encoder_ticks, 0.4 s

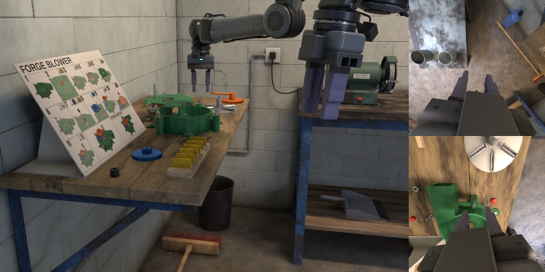R joints 0 -1 61 91 21 -90 27, 205 -594 965, 0 0 -100, -95 31 0, 38. L joints -34 7 -7 134 11 -93 4, 260 243 1072, 12 1 -99, 9 -100 0, 39. Torso joints 702. Base. Camera 631 791 1217, -29 -91 -29, -95 30 0
2046,2040,2739,3079,2286,1027,2350,38,1662,2132,1974,3577,2175,989,2088,39,702,0,0,2048

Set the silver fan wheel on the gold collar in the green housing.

2084,2134,2893,2959,2308,1053,2361,38,1662,2132,1974,3577,2174,988,2089,39,702,0,0,2048
